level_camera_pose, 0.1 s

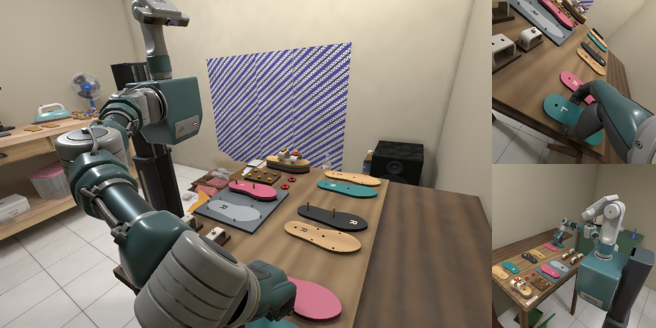R -13 365 241, 0 100 0, 56 -1 83, 47, tips 15 11 124, 23 72 125, 6 74 125, -10 40 62, -21 39 56. Base. Camera 390, -3 39 92, 100 9 0
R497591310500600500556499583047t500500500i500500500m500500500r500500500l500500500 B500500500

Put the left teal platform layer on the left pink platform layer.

R497586315501600501556499583032t500519498i500493499m500490498r500500498l500500498
